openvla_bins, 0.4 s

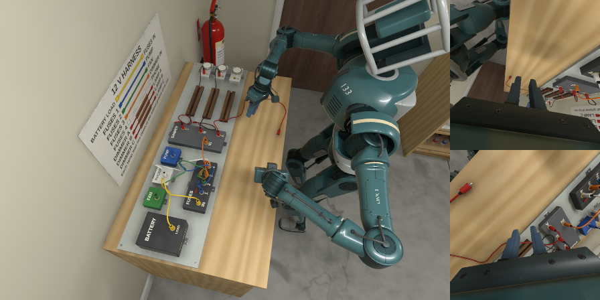R 113 -161 1128, -25 68 69, -62 43 -65, 23. L 162 80 977, 7 -10 99, -99 -11 6, 17. Base. Camera 1019, 1 -53 -85

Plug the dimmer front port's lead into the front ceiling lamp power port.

165 125 146 84 196 164 54 128 128 128 128 128 128 40 128 128 128
